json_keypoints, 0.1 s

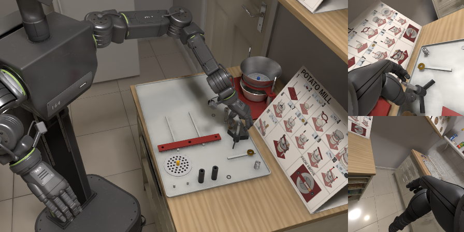R 401 -299 318, 0 0 -100, 100 0 0, 81, tips 13 -10 103, 18 89 104, 3 90 105, -11 90 102, -24 88 86. L 569 356 80, 0 1 -100, -99 -17 0, 34, tips 13 -16 105, 20 -62 106, 6 -63 106, -8 -33 56, -18 -33 50. Base. Camera 848 -521 1012, -38 60 -70, 84 54 0
{"right": {"points": [401.6, -299.1, 438.1, 351.0, -299.2, 318.2, 451.6, -299.2, 318.0], "thumb": [12.5, -10.4, 103.3], "index": [17.7, 89.0, 104.3], "middle": [3.3, 89.6, 105.3], "ring": [-10.5, 89.9, 102.2], "little": [-23.7, 87.8, 85.8]}, "left": {"points": [569.4, 355.6, 199.7, 542.7, 351.6, 79.8, 595.5, 360.9, 79.7], "thumb": [12.5, -16.2, 104.5], "index": [19.8, -62.1, 105.8], "middle": [5.6, -62.7, 105.5], "ring": [-8.3, -33.4, 55.6], "little": [-18.0, -32.7, 50.0]}, "base": [0.0, 0.0, 0.000]}

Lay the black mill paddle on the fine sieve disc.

{"right": {"points": [401.5, -298.9, 438.1, 351.1, -299.1, 318.1, 451.7, -299.1, 318.0]}, "left": {"points": [568.5, 356.1, 168.9, 542.1, 351.6, 48.9, 595.6, 360.9, 49.0], "thumb": [12.6, -15.7, 104.5], "index": [19.8, -62.3, 105.7], "middle": [5.6, -63.0, 105.5], "ring": [-8.4, -33.3, 55.6], "little": [-17.9, -32.4, 49.7]}}
